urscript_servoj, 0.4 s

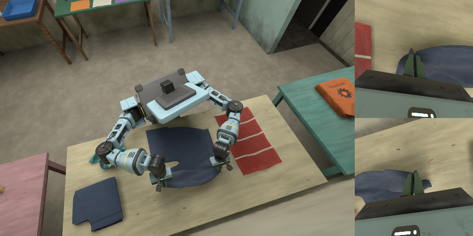R joints 148 42 -91 92 -88 95 -120, 598 -245 1011, 31 -6 -95, -18 -98 0, 5. L joints 132 22 -87 79 84 -85 46, 650 100 911, 29 -5 -96, -19 -98 -1, 5. Torso joints 289. Base. Camera 782 -213 2000, -47 20 -86, 45 89 -4
servoj([2.5778, 0.7268, -1.5958, 1.6054, -1.5347, 1.6502, -2.0887]) # right
rq_move(244) # right
servoj([2.3116, 0.3895, -1.5265, 1.3778, 1.4611, -1.4863, 0.7976]) # left
rq_move(244) # left
set_torso([0.289])
set_base([0.000, 0.000, 0.0000])

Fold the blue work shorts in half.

servoj([2.5857, 0.7321, -1.5891, 1.6213, -1.5258, 1.6616, -2.0782]) # right
rq_move(241) # right
servoj([2.3132, 0.3957, -1.5259, 1.3934, 1.4548, -1.4861, 0.8056]) # left
rq_move(255) # left
